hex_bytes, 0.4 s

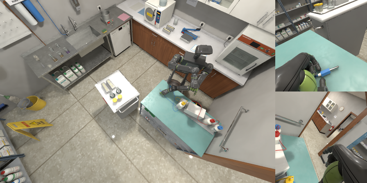R 611 1044 476, 1 97 -25, 5 -25 -97, 72, tips 15 -12 123, 15 106 123, 7 43 74, -10 40 66, -21 39 60. L 387 1513 661, -18 93 31, 87 0 50, 12, tips 18 -28 106, 17 -65 108, 7 -44 74, -10 -40 66, -21 -39 60. Base. Camera 1513, 0 91 40, 100 -1 0

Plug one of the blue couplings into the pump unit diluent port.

8008008008008008004218008008008008008008008008008008008008008008007EB7FA837800800800E0A800800800800800800800800800800800800800800800800800800
